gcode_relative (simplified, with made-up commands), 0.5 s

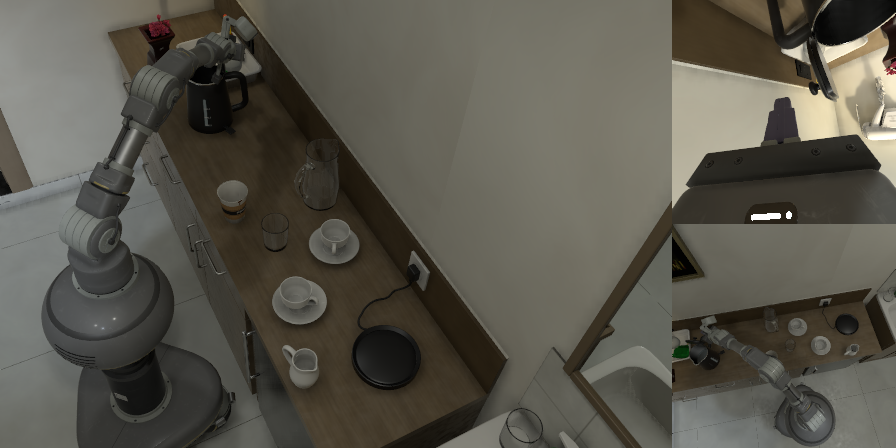R 818 -37 310, 79 10 -60, -13 99 0, 0. Camera -773 -796 1530, 63 16 -76, 30 -95 6

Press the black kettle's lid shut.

G91 G1 X0.6 Y1.2 Z-0.3
